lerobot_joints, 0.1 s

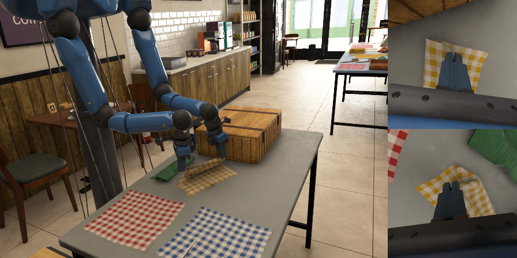R joints -15 10 85 9 -104 -27, 443 -84 893, -18 10 -98, -67 71 20, 2. L joints -18 15 75 -15 -87 -98, 530 128 872, 12 22 -97, 89 -45 1, 2. Torso joints 806. Base. Camera 1058 -974 1451, -49 80 -34, 87 49 -7
{"right_j1.pos": -15.1, "right_j2.pos": 10.0, "right_j3.pos": 85.3, "right_j4.pos": 8.8, "right_j5.pos": -103.9, "right_j6.pos": -27.4, "right_grip.pos": 2, "left_j1.pos": -18.0, "left_j2.pos": 14.7, "left_j3.pos": 74.7, "left_j4.pos": -14.6, "left_j5.pos": -86.8, "left_j6.pos": -98.4, "left_grip.pos": 2, "t1.pos": 805.7, "forward.pos": 0.0, "left.pos": 0.0, "turn_left.pos": 0.0}

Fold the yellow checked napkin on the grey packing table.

{"right_j1.pos": -17.0, "right_j2.pos": 7.4, "right_j3.pos": 90.8, "right_j4.pos": 7.4, "right_j5.pos": -104.9, "right_j6.pos": -20.8, "right_grip.pos": 0, "left_j1.pos": -17.6, "left_j2.pos": 13.4, "left_j3.pos": 78.0, "left_j4.pos": -14.1, "left_j5.pos": -88.8, "left_j6.pos": -99.4, "left_grip.pos": 6, "t1.pos": 805.7, "forward.pos": -0.1, "left.pos": 0.1, "turn_left.pos": 0.0}
